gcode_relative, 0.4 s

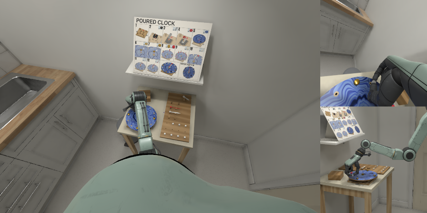R 701 11 54, -1 0 -100, 95 31 -1, 0, tips 22 41 128, 24 68 130, 8 53 78, -14 51 69. Base. Head -17 53. Camera 102 -21 822, 58 -18 -80, -30 -96 0

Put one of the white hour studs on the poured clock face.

G91 G1 X1.7 Y2.9 Z-1.2 A0.0 B0.0 C0.0 S0.4
